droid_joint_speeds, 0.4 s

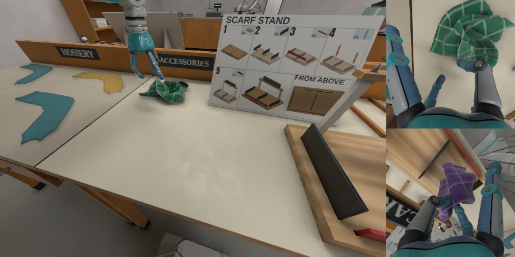R joints 64 82 -50 128 99 -95 -30, 353 -318 250, 0 -1 -100, -3 100 -1, 0, tips 0 -3 122, 84 0 118, 0 9 122, -75 0 122. L joints 68 44 -63 57 -99 84 -4, 587 323 101, -1 -1 -100, 87 -48 0, 36, tips 0 25 123, 97 0 108, 0 -25 123, -94 0 111. Torso joints 480. Base. Head 16 43. Camera 156 23 278, 70 20 -68, 28 -96 0

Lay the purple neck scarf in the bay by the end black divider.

[-0.46, 0.55, 0.03, -0.21, -0.03, 0.36, -0.78, 1.00, 0.000, 0.000, 0.000, 0.000, 0.000, 0.000, 0.000, 0.000, 0.000, 0.000, 0.000, 0.000, 0.00, 0.00, 0.00, -0.01, 0.00, 0.00, 0.00, 0.71, 0.000, 0.000, 0.000, 0.000, 0.000, 0.000, 0.000, 0.000, 0.000, 0.000, 0.000, 0.000, 0.000, 0.000, 0.000, 0.000, 0.00, 0.00]
